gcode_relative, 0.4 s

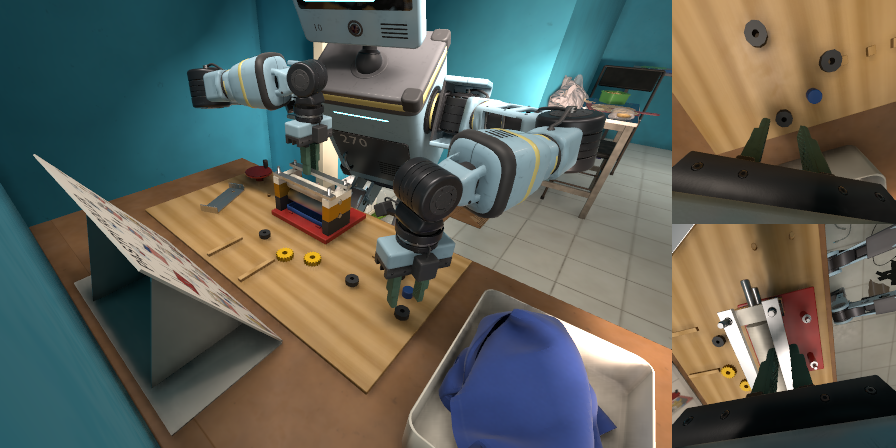R 393 -28 143, 0 1 -100, -98 18 0, 17. L 602 312 64, 0 0 -100, -74 67 0, 39. Base. Camera 1002 401 470, -72 -42 -55, -51 86 2

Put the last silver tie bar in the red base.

T1 G91 G1 X-0.2 Y0.0 Z-7.2 A0.0 B0.0 C0.0 S0.0
